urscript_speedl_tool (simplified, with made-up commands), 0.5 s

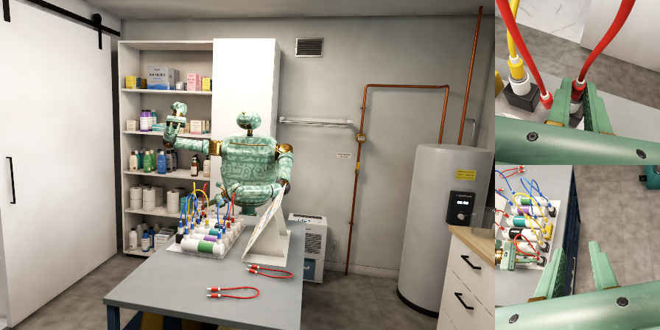R -427 155 1837, -3 67 -74, -100 -8 -3, 28. L -219 540 1699, -89 46 6, 7 0 100, 15. Base. Camera 642, 1 17 98, 100 -4 0

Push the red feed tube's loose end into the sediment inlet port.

right: speedl(in_tool([0.000, 0.000, 0.000, 0.00, 0.00, 0.00]), a=5)
right: rq_move(189)
left: speedl(in_tool([-0.005, 0.000, -0.020, 0.01, -0.02, -0.02]), a=5)
left: rq_move(196)
set_base([0.000, 0.000, 0.000])
